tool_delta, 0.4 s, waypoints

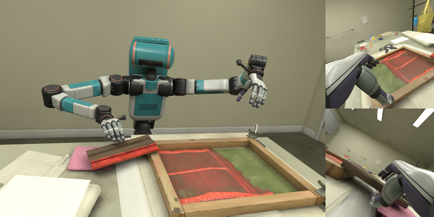R -123 463 857, 43 61 -66, 15 -77 -62, 59, tips 15 10 122, 21 85 123, 4 85 123, -13 85 120, -27 86 105. L 387 283 991, -39 89 -22, -16 17 97, 93, tips 15 10 122, 21 -103 119, 4 -105 123, -13 -106 119, -28 -102 98. Camera 504, 3 34 94, 100 -10 0

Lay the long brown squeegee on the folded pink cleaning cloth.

R499521525500500500501t500500500i500500500m500500500r500500500l500500500 L501501500
